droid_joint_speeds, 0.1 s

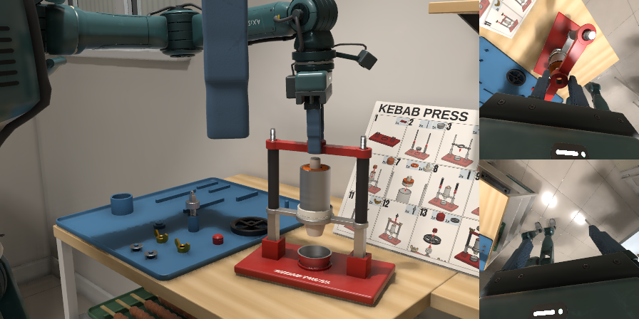R joints -19 122 33 112 -58 88 -145, 378 -325 383, 0 0 -100, 0 -100 0, 110. L joints 86 41 -82 87 -95 94 30, 527 216 237, 4 0 -100, -28 -96 -1, 37. Torso joints 478. Base. Camera 376 -652 425, 3 97 -24, 100 -3 -2

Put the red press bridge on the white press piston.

[0.01, 0.00, 0.00, 0.01, 0.00, 0.00, 0.00, 0.00, 0.00, 0.01, 0.00, 0.01, 0.00, 0.00, 0.00, 0.62, 0.000, 0.000, 0.000, 0.00]
